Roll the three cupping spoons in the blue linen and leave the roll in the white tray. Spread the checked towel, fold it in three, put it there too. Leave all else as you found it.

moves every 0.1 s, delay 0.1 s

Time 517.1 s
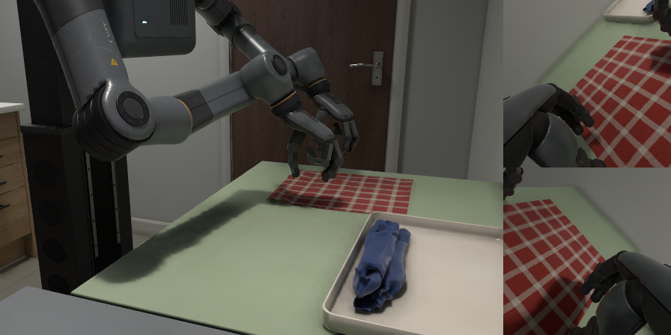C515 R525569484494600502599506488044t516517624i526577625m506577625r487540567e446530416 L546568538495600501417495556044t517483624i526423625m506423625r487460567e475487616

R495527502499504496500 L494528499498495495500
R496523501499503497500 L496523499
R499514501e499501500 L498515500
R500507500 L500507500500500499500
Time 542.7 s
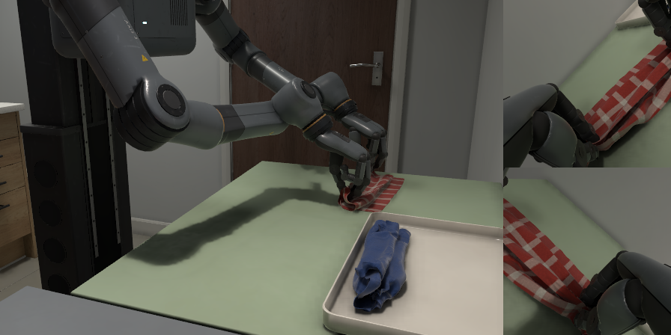C515 R547575484507600497595493469000t517535624i524552625m506550624r487540560e458528427 L569573529512599494422514562000t515464623i524450625m506451623r486457556e483503607

R505469494497500496500r500501498 L508471494
R503479496498500497500t506539480r500501498e506495495 L506479496
R502490498 L503490498
R501497499r500501499 L502497500
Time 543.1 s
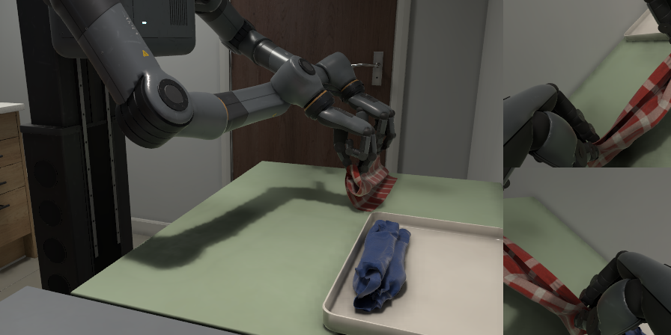C515 R549565482512599494594487469000t517535624i524551625m506550624r487541558e459527425 L571564527512599494422514562000t515464623i524450625m506451623r486457556e487498608

hold
Rr500502499
hold
hold
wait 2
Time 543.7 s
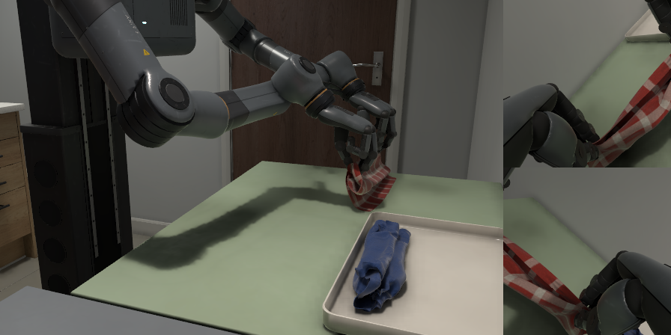C515 R549565482511599494594487469000t517535624i524552625m506550624r486543556e460527425 L571564527512599494422514562000t515464623i524450625m506451623r486457556e487498608

R500492494499500499500 L500492494499500500500
R502482487499500498500 L501482487499500498500
R504471478499500496500 L503471479499500496500
R504464471499501495500 L504464472499500496500e512501494
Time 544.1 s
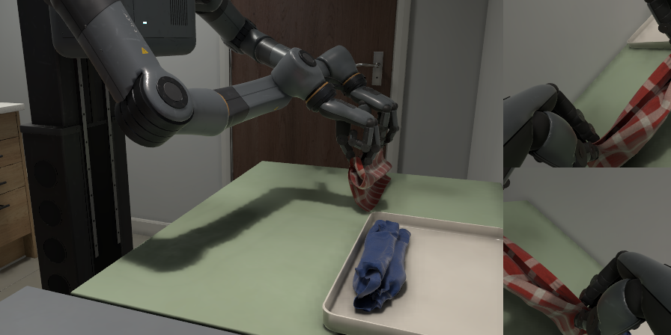C515 R550557477515599493594484469000t517535624i524552625m506550624r486543556e459526421 L572557522515599492423517561000t515464623i524450625m506451623r486457556e488498608

R505464465498501495500 L505463466498500495500e516505490
R507469461498500495500 L506468462498500495500
R508478456498500495500e490490471 L507477458498500495500
R509487452498500495500e486489470 L508486453498500494500
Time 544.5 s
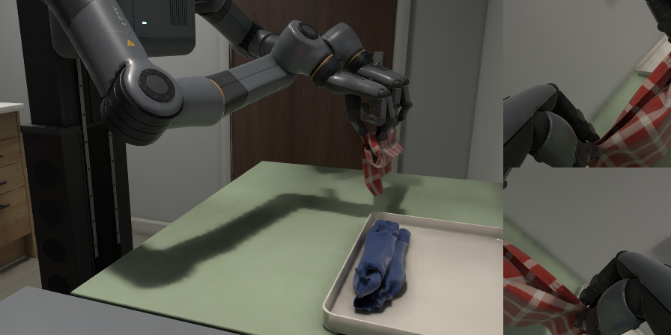C515 R553544462522597490592476469000t517535624i524552625m506550624r486543556e457523413 L574543507521597490424523561000t515464623i524450625m506451623r486457556e494501603

R509495450498501495500e483491472 L508495450498500495500
R509500449499501495500e481492474 L508500449498500495500
R509502449499500495500m500481489e480491476 L508502450498500495500
R509503449498500495500e480491478 L508503450498500495500
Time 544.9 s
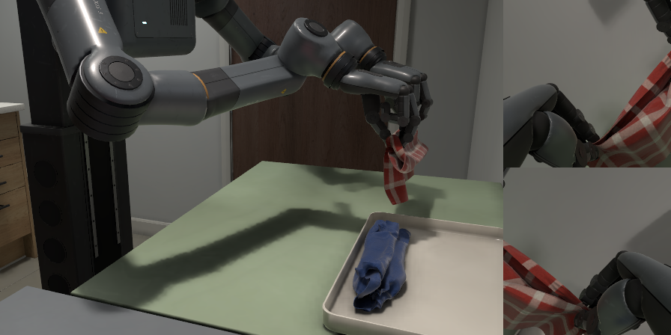C515 R557543437529595488590468469000t517535624i524552625m506550624r486543556e448518398 L578542483529595487426531560000t515464623i524450625m506451623r486457556e505515583

R509502449498500495500e482490481 L508503449498500495500
R509502449498500495500i498479490e483490483 L508503449499501495500
R509502449498501495500e485490485 L508503450498501495500
R510503449498501495500t506540480e487491487 L508504450498500495500
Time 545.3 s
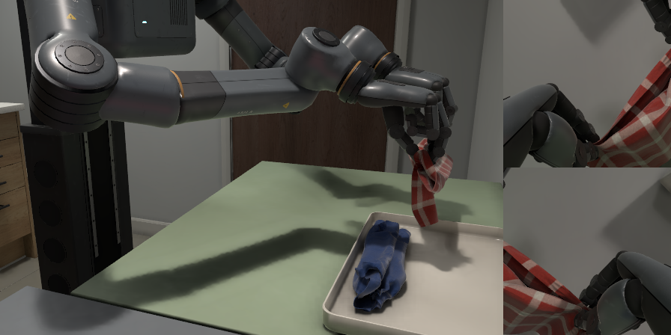C515 R561544417535592485587462470000t517535624i524552625m506550625r486543556e442514392 L581542463535592485429537560000t515464623i524450625m506451623r486457556e509519568

R509504449499500495500 L508505450498500495500
R509505450499500495500i498479490 L508506450498500495500
R509510451499500496500m500481488 L508512452498500496500
R509516453499500497500i498478490 L508518454
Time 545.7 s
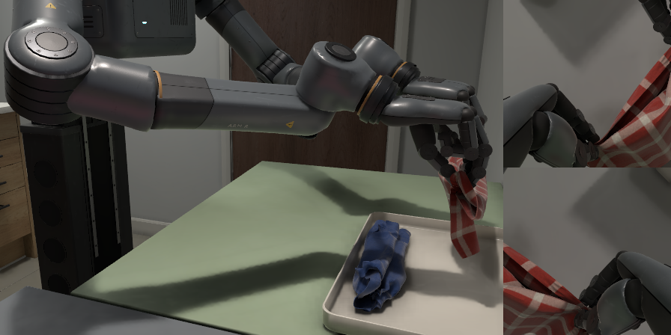C515 R565546392542589483584455471000t516535624i524552625m506550625r486543556e437511387 L585545438542589482431544558000t515464623i524450625m506451623r486457556e512521542

R508523456 L507525457
R506528461e505502503 L505530462
R497530476500501501500t506541479i498478489m500481488e500506505 L496533478500500500500
R487530493501501502500e492510506 L485533495501500502500
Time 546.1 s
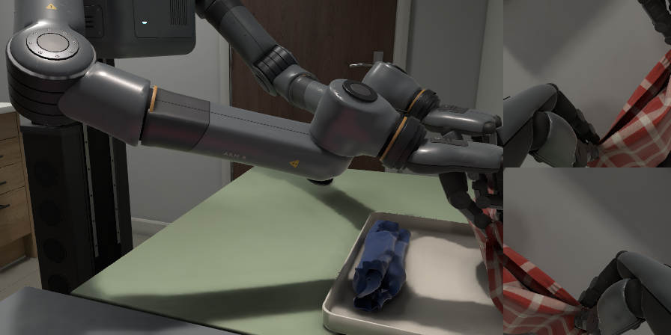C515 R567558376542589482584455470000t516535624i524551625m506550625r486543556e438512388 L586557422542589482432544558000t515464623i524450625m506451623r486457556e509519525

R479527505501500503500 L479529507501500504500
R477522510501500505500m500480488 L478524511501500505500
R478521509502500506500 L479522511502500506500e494508512
R481520507503500507500 L482521508503500507500
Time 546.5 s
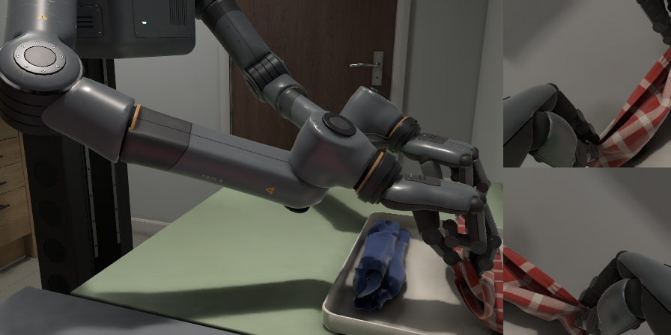C515 R557569379536592485587461469000t516535624i524551625m506550625r486543556e432515389 L577568425536592484429538559000t515464623i524450625m506451623r486457556e505524528

R485519505504500508500 L485520506504500508500
R488518504503500509500 L488518505504501508500
R492515503503500508500 L492514504503501507500
R495511502502500506500 L495511503502500506500
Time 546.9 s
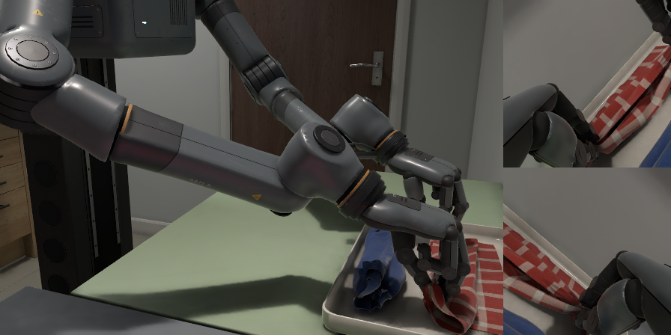C515 R552577381525596490591473467000t516535624i524551625m506549625r486543556e432512387 L571576428525596489425526561000t515464623i524450625m506451623r486457556e504525529

R497506501501500504500 L498506501501500504500
L500502500
hold
hold
L500500501
